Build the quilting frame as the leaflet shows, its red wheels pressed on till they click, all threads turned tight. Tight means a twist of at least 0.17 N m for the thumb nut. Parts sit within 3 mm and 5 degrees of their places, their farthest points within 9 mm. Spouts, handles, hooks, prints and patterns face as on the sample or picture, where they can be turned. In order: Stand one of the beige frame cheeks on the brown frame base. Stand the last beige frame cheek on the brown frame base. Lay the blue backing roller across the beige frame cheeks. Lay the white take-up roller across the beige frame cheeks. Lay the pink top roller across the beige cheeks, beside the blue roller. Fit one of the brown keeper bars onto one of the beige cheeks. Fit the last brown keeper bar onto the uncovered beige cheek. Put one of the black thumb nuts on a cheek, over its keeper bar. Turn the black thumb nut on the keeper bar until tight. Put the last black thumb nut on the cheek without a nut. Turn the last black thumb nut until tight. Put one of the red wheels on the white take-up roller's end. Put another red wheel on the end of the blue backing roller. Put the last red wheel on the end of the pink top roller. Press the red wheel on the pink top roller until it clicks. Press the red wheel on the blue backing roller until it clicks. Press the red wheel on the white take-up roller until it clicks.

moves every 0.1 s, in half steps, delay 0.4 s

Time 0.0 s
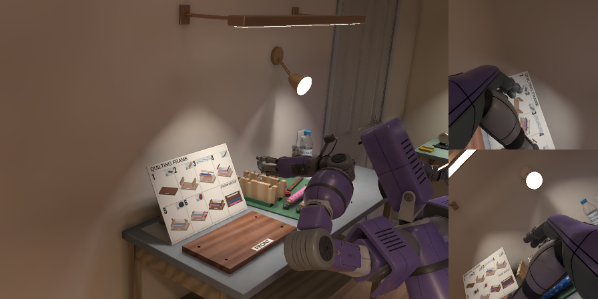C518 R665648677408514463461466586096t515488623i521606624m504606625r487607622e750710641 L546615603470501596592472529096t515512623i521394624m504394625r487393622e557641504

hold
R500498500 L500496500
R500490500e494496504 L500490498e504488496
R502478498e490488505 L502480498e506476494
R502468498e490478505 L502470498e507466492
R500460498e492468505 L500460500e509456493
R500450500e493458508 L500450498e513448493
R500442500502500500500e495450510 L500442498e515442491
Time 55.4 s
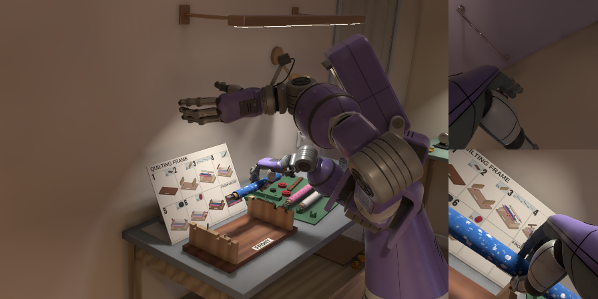C518 R536663650469591526427459554026t515526624i521566625m504566625r488566622e627675639 L491556520424501565562472573096t515512623i521394624m504394625r487393622e571567442

R492540445e499518466
R498526478500500500500i500492498r500496498e507508482
R500510494e504502494
Re502498500
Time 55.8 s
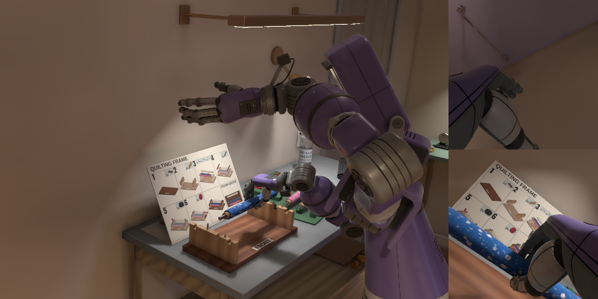C518 R531669624468590528428457555026t515526624i521566625m504566625r488566622e617682625 L491556519424501565562472573096t515512623i521394624m504394625r487393622e571568442

R500502500
Rr500498499
R500504502
R500508502
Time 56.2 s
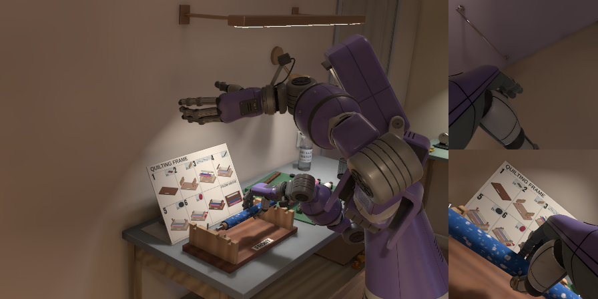C518 R530672622468590528428457555026t515526624i521566625m504566625r488565621e618683623 L491556520424501565562472573096t515512623i521394624m504394625r487393622e571568442

R500512502498500500500
R500512502498500502500
R498510502
R500510500
R500512500
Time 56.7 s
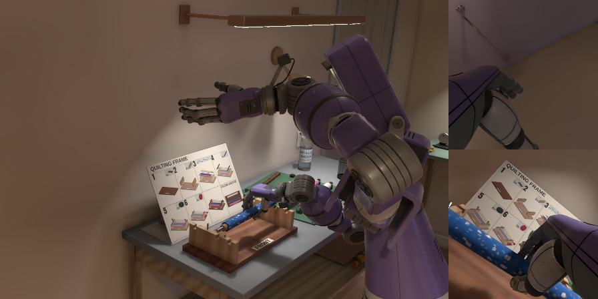C518 R530674622468590528428458555026t515526624i521566625m504567625r487566621e619683623 L491556520424501565562472573096t515512623i521394624m504394625r487393622e571568442

R500512500
R500512500
R500512498
R500512498
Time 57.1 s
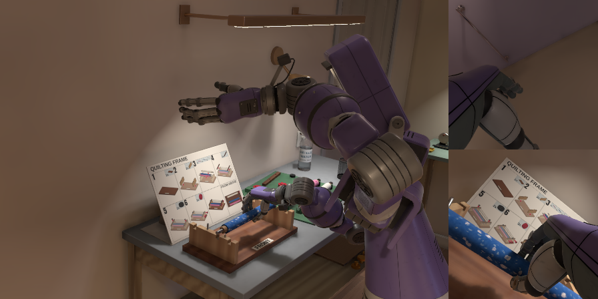C518 R530677622467590527429457555026t515526624i521566625m504567625r487566621e622684623 L491556520424501565562472573096t515512623i521394624m504394625r487393622e571568442

R500510500
R502510500
hold
R500502500
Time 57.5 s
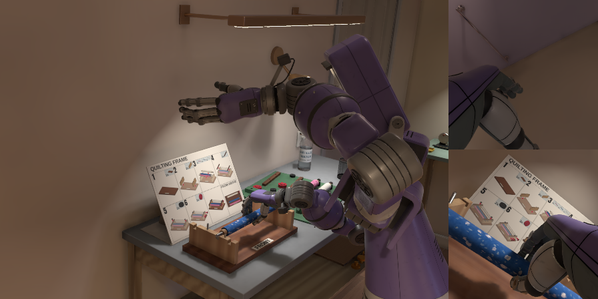C518 R530679622467590528428457555026t515526624i521566625m504567625r487566621e623684623 L491556520424501565562472573096t515512623i521394624m504394625r487393622e571568442

hold
hold
Rt499513497i500494499m500498500r500498499
Rt500505499i500498500m500499500r500499500
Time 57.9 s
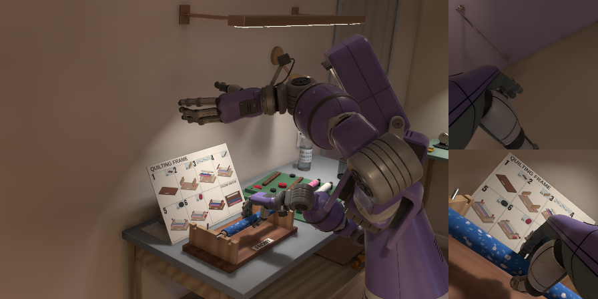C518 R530681622467590528429457555026t515526624i521566625m504567625r487566621e624684622 L491556520424500565562472573096t515512623i521394624m504394625r487393622e571568442

Rt500499500i500501500m500501500r500501500
Rt500499500r500501500
Rt500498500i500502500m500502500r500502500
Rt500498500i500502500m500502500r500503500
Rt500496500i500504500m500505500r500504500
Rt500497500r500504500
hold
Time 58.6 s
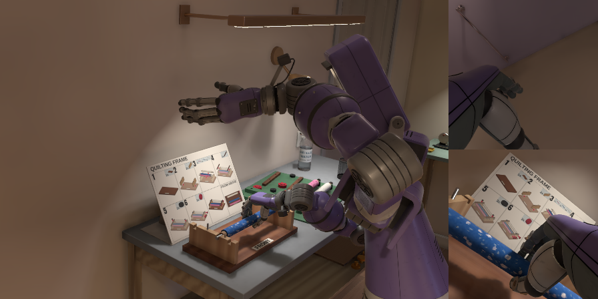C518 R530681622467590527429457555029t515524625i521568626m504568626r487567621e624684622 L491556520424501565562472573096t515512623i521394624m504394625r487393622e571568442

hold
hold
hold
R508480495
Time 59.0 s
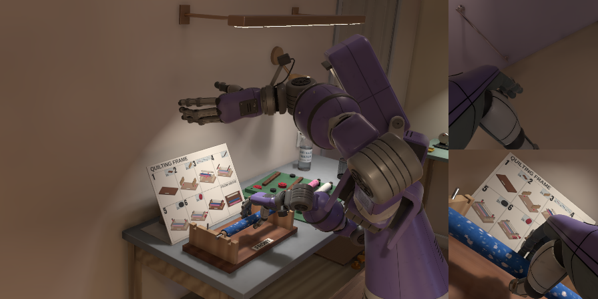C518 R530681622467590527428457555037t515521625i521572626m504573626r487572621e624684622 L491556520424501565562472573096t515512623i521394624m504394625r487393622e571568442

R515456493i500501500r500501500
R515436517e472486524
R512430553498498498500e476476546
R519446596e513468563
R533468621498498498500e557464570
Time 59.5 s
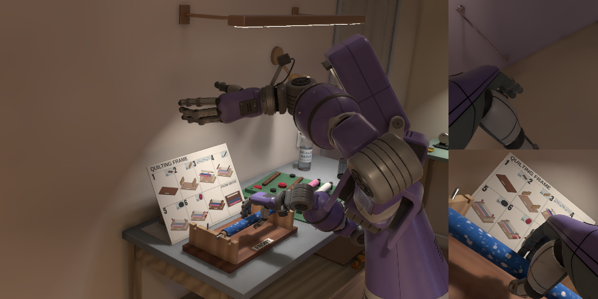C518 R531678621467590528428457555037t515520625i522572626m504573626r487573621e623684622 L491556520424501565562472573096t515512623i521394624m504394625r487393622e571568442

R551488628498498498500
R565496625498496498500
R573502620
R575506618498498498500
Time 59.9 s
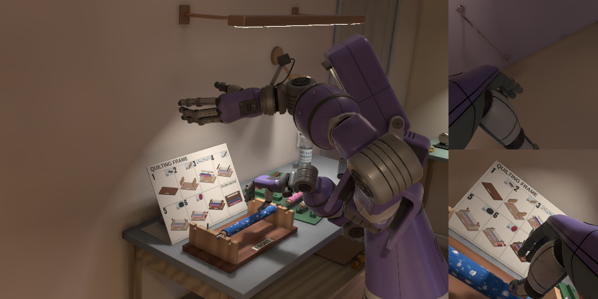C518 R535666634468591526428459555038t515520625i522573626m504573626r487574621e625678634 L491556520424500565562472573096t515512623i521394624m504394625r487393622e571568442

R576510614498498498500
R580512614498498498500
R582516612
R586520611498498498500
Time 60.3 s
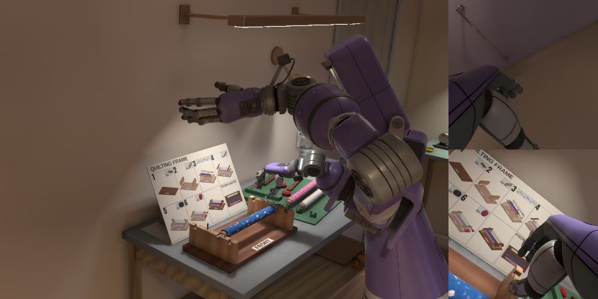C518 R548666659469592524426460554038t515520625i522573626m504573626r487574621e649668643 L491556520424500565562472573096t515512623i521394624m504394625r487393622e571568442

R588522605
R595524601498498498500
R599530596
R602532590500498498500
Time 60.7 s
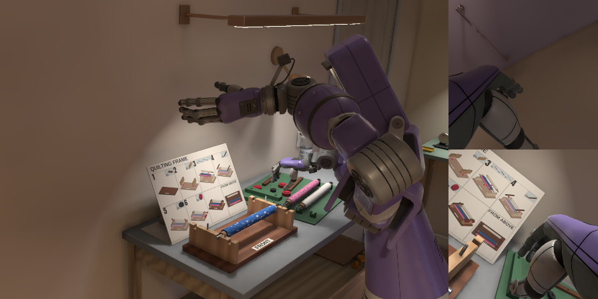C518 R564669683470593522424462553038t515520625i522573626m504573626r487574621e667660641 L491556520424500565562472573096t515512623i521394624m504394625r487393622e571568442

R606538584498498498500e525486488
R603538576498498498500e512492495
R578538556498498498500
R551532536
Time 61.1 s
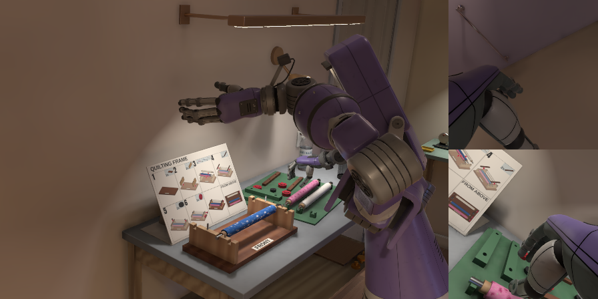C518 R584674703470593520423464552038t515520625i522573626m504573626r487574621e676654638 L491556520424500565562472573096t515512623i521394624m504394625r487393622e571568442

R523520516
hold
hold
hold
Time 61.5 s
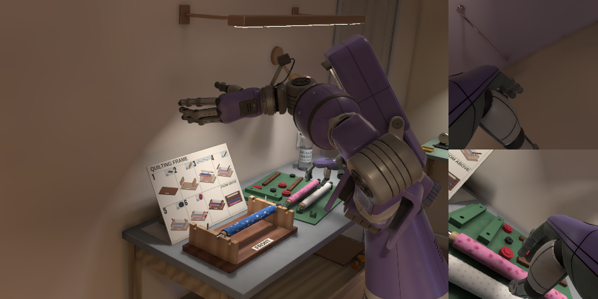C518 R602682717471594518421466551038t515520625i522573626m504573626r487574621e678654637 L491556520424500565562472573096t515512623i521394624m504394625r487393622e571568442

hold
R500516500
R500532500
R500542498500498498500
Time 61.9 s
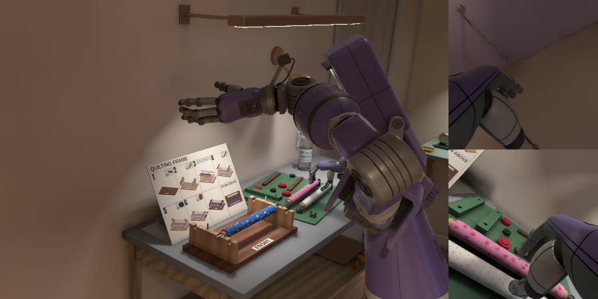C518 R604684718471594519421466551038t515520625i522573626m504573626r487574621e677654637 L491556520424500565562472573096t515512623i521394624m504394625r487393622e571568442

R500542498
R500536500500500500500
R500528500
R500514500
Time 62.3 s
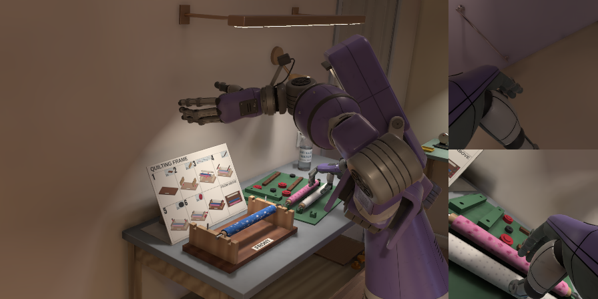C518 R604689718472594518421466551038t515520625i522573626m504573626r487574621e677656636 L491556520424501565562472573096t515512623i521394624m504394625r487393622e571568442

hold
hold
Rt500503500i499496500m500496500r500498500
Rt500506500i499494500m500494500r500496500
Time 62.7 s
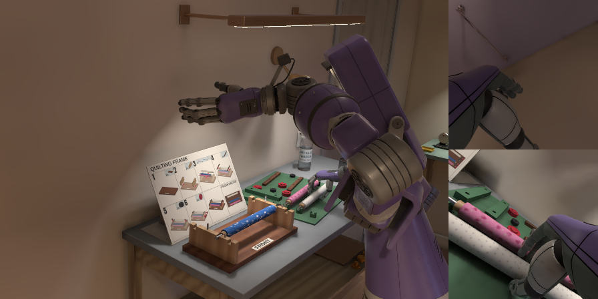C518 R604694718472594518421466551038t515520625i522573626m504573626r487574621e675658635 L491556520424501565562472573096t515512623i521394624m504394625r487393622e571568442

Ri500494500m500494500r500496500
Rt500505500i500494500m500494500r500496500
Rt500501500i500498500m500499500r500495500
Rt500507499i500496499m500498499r500492500
R500502500t501513497i500493498m500497498
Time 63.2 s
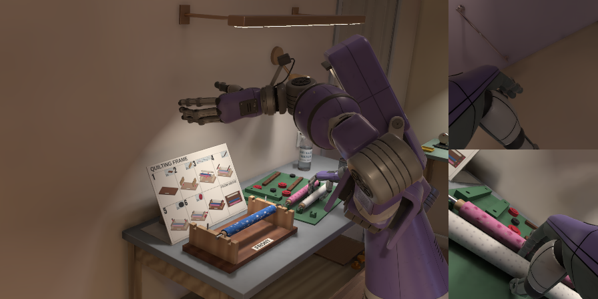C518 R604695718472594518421466551030t515524625i521569626m504569626r487571621e675658635 L491556520424501565562472573096t515512623i521394624m504394625r487393622e571568442

Rt501517495i500491497m500495498r501498500
R500500500r501497499
R500490500t501518495i499490497m500495498
R500476500
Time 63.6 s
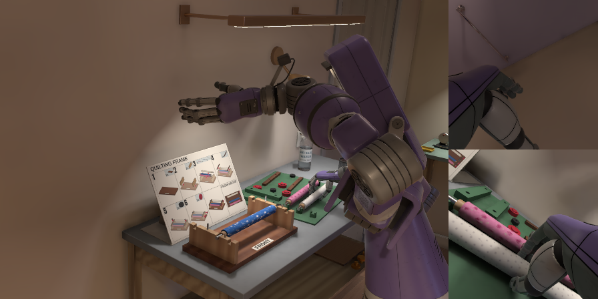C518 R604694718472594519421466551026t515525625i521566626m504567625r487566622e675658635 L491556520424501565562472573096t515512623i521394624m504394625r487393622e571568442

R500458500t501517496
R500450500m500495499
R500462500
hold
hold
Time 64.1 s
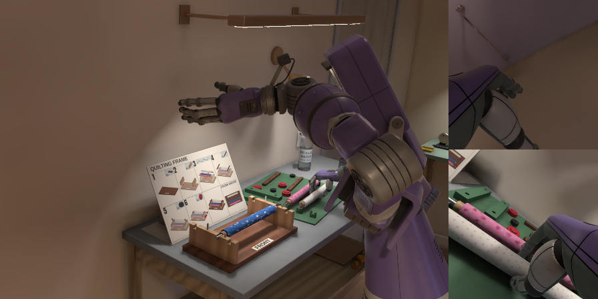C518 R604692718472594518421466551025t515526624i521566625m504566625r488566622e676657636 L491556520424501565562472573096t515512623i521394624m504394625r487393622e571568442

hold
R485470487502500500500
R466440469502502500500
R438426445502502502500
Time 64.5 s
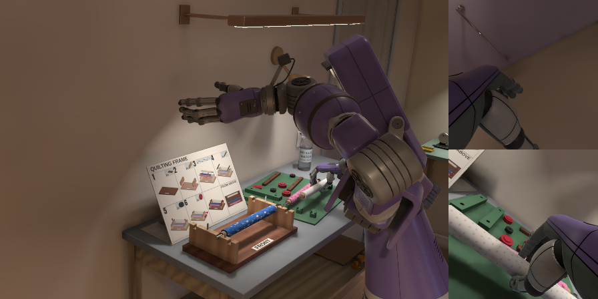C518 R604686718472594518421466551025t516525625i520566625m504566626r488565622e677655636 L491556520424500565562472573096t515512623i521394624m504394625r487393622e571568442

R415434425502502502500
R400446412504502502500
R394456410504504502500
R396466410
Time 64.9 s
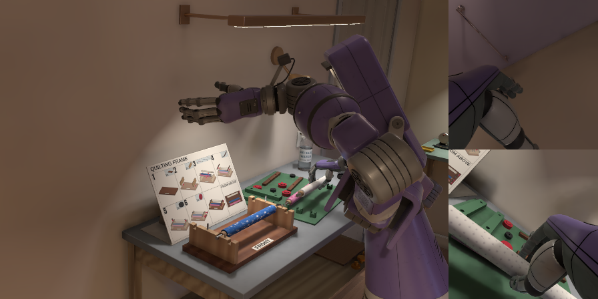C518 R600678714472594520421466551025t516525625i520566625m504566626r488565622e679653637 L491556520424500565562472573096t515512623i521394624m504394625r487393622e571568442

R395470408502502502500
R393476406502502502500
R391480406502502502500
R393484408502502502500e406502553
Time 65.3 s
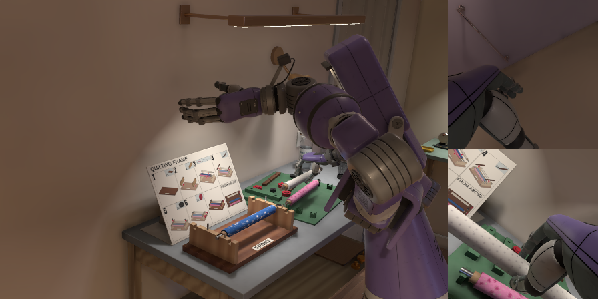C518 R580668696471593523423464552025t516525625i520566625m504566626r488565622e674654640 L491556520424501565562472573096t515512623i521394624m504394625r487393622e571568442

R393488406502504502500e383516541
R391494406502504502500t499517495i500491498e362540518
R391496406504502502500
R389504403504500502500
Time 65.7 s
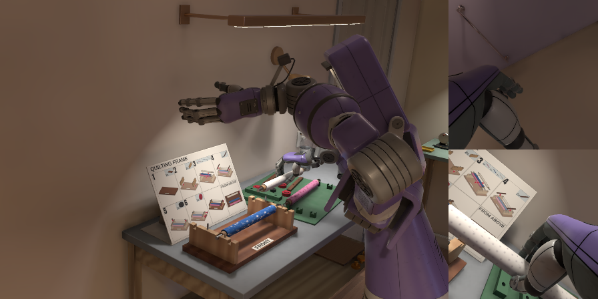C518 R558663678471592525424462553025t516525625i520566625m504566626r488565622e658655651 L491556520424501565562472573096t515512623i521394624m504394625r487393622e571568442

R389508401504500502500
R391522404502502502500
R398534410502502502500
R429542436
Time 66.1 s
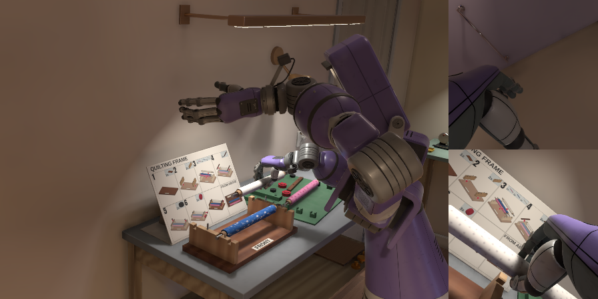C518 R533663656471591528426460554025t515526624i520566626m504566626r488565622e629664650 L491556520424501565562472573096t515512623i521394624m504394625r487393622e571568442

R461542463502500502500e476514472
R487528487
hold
hold
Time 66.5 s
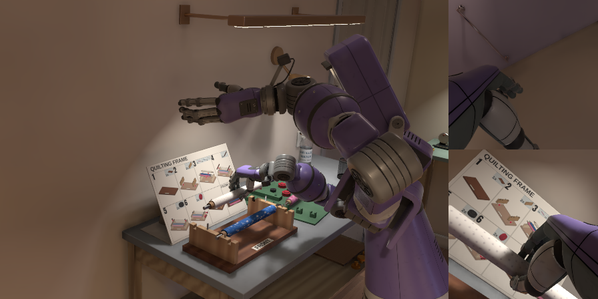C518 R514668640470591530427458554025t516526624i521566626m504566626r488565622e607671638 L491556520424501565562472573096t515512623i521394624m504394625r487393622e571568442

hold
hold
hold
R502500502
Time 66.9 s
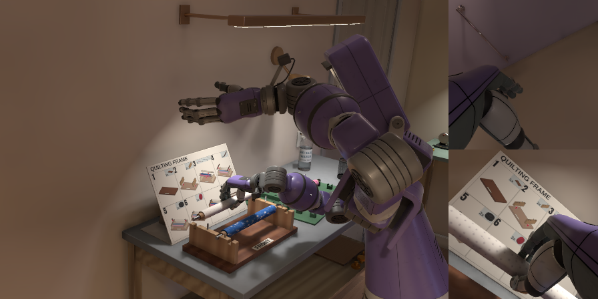C518 R511672637470590530428457554025t515526624i521566626m504566626r488565622e606672637 L491556520424500565562472573096t515512623i521394624m504394625r487393622e571568442

hold
hold
hold
R500500500
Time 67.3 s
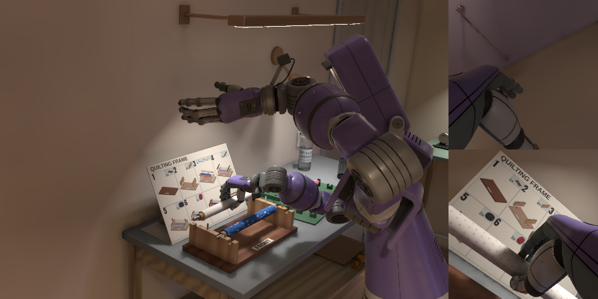C518 R511672637470590530428457554025t515526624i521566626m504566626r488565622e607672637 L491556520424501565562472573096t515512623i521394624m504394625r487393622e571568442

R500506500
R500510500
R502512500
R502512500
R500512498
R500510498
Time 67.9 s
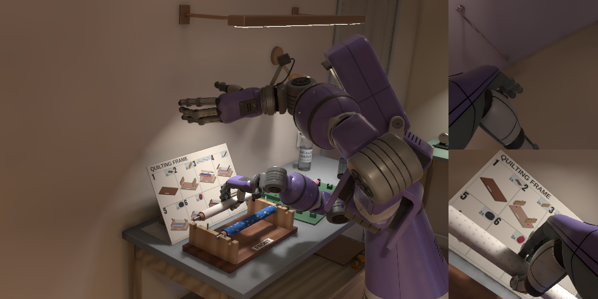C518 R511674638470590530428458554025t515526624i521566626m504566626r488565622e607673637 L491556520424501565562472573096t515512623i521394624m504394625r487393622e571568442

R500510500
R500512500
R500512500
R500512500
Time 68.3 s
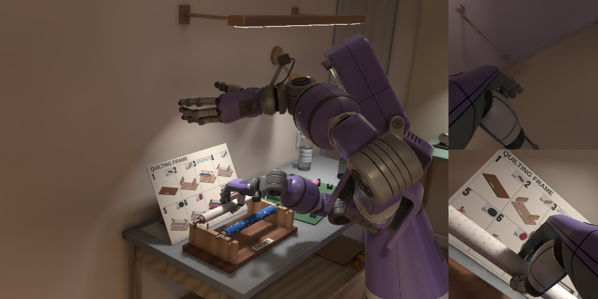C518 R512676638470590530428458554025t515526624i521566626m504566626r488565622e609673636 L491556520424501565562472573096t515512623i521394624m504394625r487393622e571568442

R500512500
R500508500
hold
R500500500
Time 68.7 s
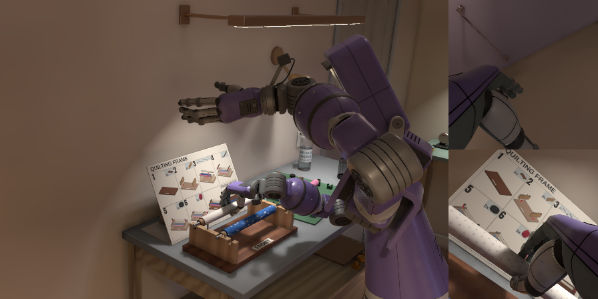C518 R512679638470590530428458554025t515526624i521566626m504566626r488565622e610674636 L491556520424501565562472573096t515512623i521394624m504394625r487393622e571568442

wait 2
Rt499509498i500495499m500498499r500499499
Rt499500500i500499500m500499500r500499500
Rt500499500i500501500m500501500r500501500
Rt500499500i500502500m500502500r500502500
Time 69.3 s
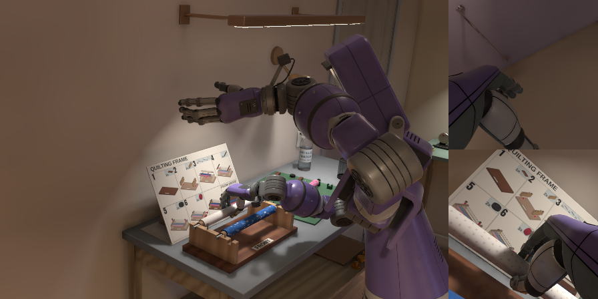C518 R512680638470590530428458554027t515524625i521566626m504566626r488565621e610674635 L491556520424501565562472573096t515512623i521394624m504394625r487393622e571568442

Rt500499500i500503500m500503500r500503500
Rt500498500i500503500m500503500r500503500
Rt500496500i500505500m500505500r500506500
Rt500498500i500503500
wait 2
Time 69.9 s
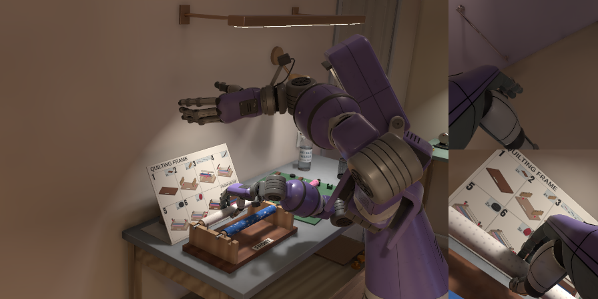C518 R512680638470590530428457554032t515522625i521570626m504569626r488568621e610674635 L491556520424501565562472573096t515512623i521394624m504394625r487393622e571568442

Rt500501500
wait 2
R507480492
R519456489t500499500i500501500r500501500
R542434501
R566426525498500498500
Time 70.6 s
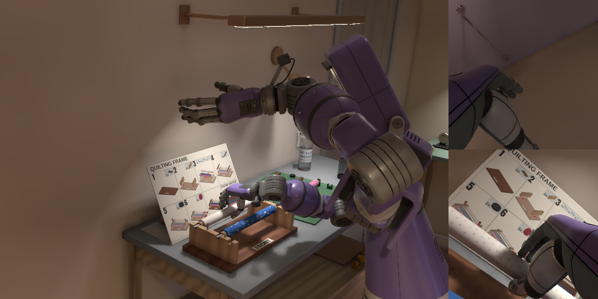C518 R512680638470590530428457554037t515521625i521573626m504573626r488573621e610674635 L491556520424501565562472573096t515512623i521394624m504394625r487393622e571568442

R584440558496498498500e564468559
R592462583e599458568
R593482597496498498500
R593490603496498498500
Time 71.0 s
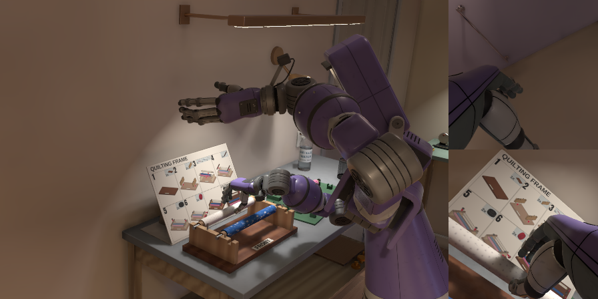C518 R517670637469590530428457554038t515520625i521573626m504573626r488574621e612672639 L491556519424500565562472573096t515512623i521394624m504394625r487393622e571568442

R590496605
R588500605498498500500
R586504605498496498500e625442497
R584506605498496498500e602466478
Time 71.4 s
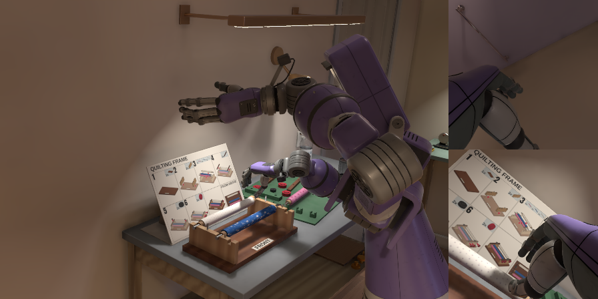C518 R536663654470592527426460554038t515520625i521573626m504573626r488574621e635663651 L491556520424500565562472573096t515512623i521394624m504394625r487393622e571568442

R586512609498498498500
R586516609498500500500
R586520611498500500500
R584526609496498498500
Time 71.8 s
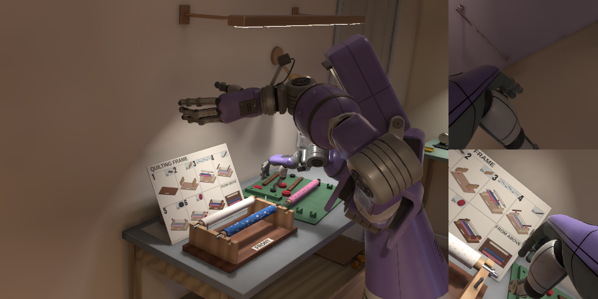C518 R554663675470592525424462553038t515520625i521573626m504573626r488574621e661651652 L491556520424500565562472573096t515512623i521394624m504394625r487393622e571568442

R584532609
R580536604498498498500
R577548600498498498500
R569558593498498498500
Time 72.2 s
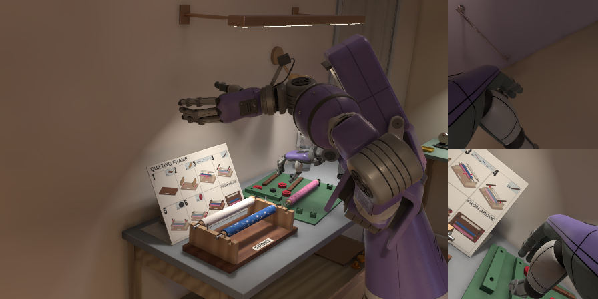C518 R571667697470593522423463552038t515520625i521573626m504573626r488574621e672649646 L491556520424500565562472573096t515512623i521394624m504394625r487393622e571568442

R547556564
R527548536
R511528513
R504514502
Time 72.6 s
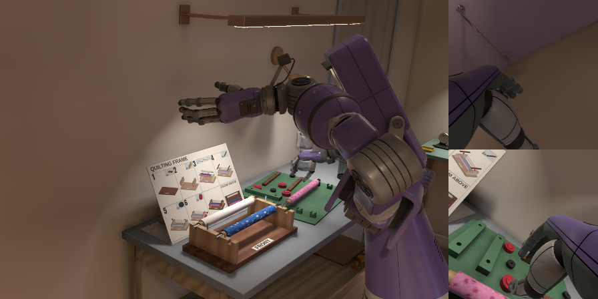C518 R587675718471594519422465552038t515520625i521573626m504573626r488574621e673646647 L491556520424500565562472573096t515512623i521394624m504394625r487393622e571568442

R498502498500500500500
hold
R498502500
R498516502498498500500
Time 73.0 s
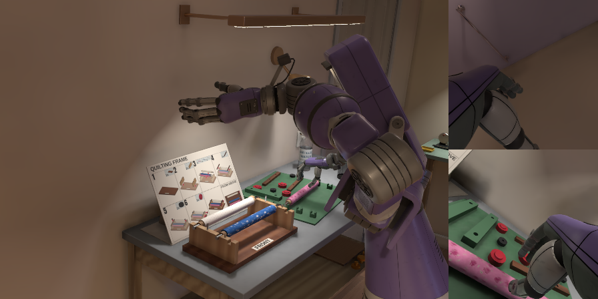C518 R593683725471594519422465552038t515520625i521573626m504573626r488574621e672647647 L491556520424501565562472573096t515512623i521394624m504394625r487393622e571568442

R496530504
R496540502
R498542500
R500536500
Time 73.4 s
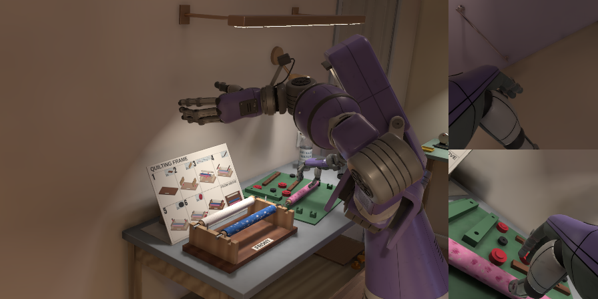C518 R592684725471594519422466552038t515520625i521573626m504573626r488574621e671647647 L491556520424501565562472573096t515512623i521394624m504394625r487393622e571568442

R500526500
R500516500
hold
hold
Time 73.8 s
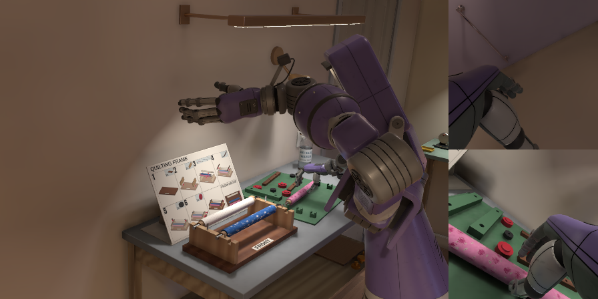C518 R592692725471594518421466551038t515520625i521573626m504573626r488574621e669651647 L491556520424501565562472573096t515512623i521394624m504394625r487393622e571568442

Rt500504500i500495500m500496500r500497500
Rt500506500i500493500m500494500r500495500
Rt500506500i500493500m500494500r500495500
Rt500505500i500493500m500494500r500495500
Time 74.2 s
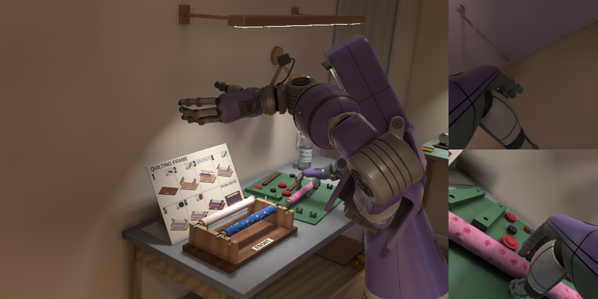C518 R592695726471594518421466551038t515520625i521573626m504573626r488574621e669652647 L491556520424501565562472573096t515512623i521394624m504394625r487393622e571568442

Rt500502499i500497499m500498499r500494500
Rt500508498i500495498m500498498r500493500
Rt501515496i500493497m500497498r500499500
Rt501519495i500491497r500497499
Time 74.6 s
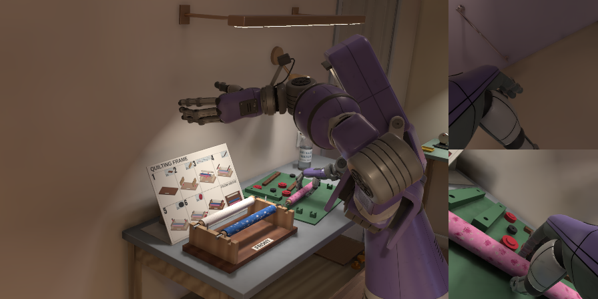C518 R592695726471594518421466551027t515524625i521567626m504567626r488568621e669651647 L491556520424501565562472573096t515512623i521394624m504394625r487393622e571568442

R500498500t501518495m501496499
R500486500t501517496i500491498
R500474500
R500458500
R500452500
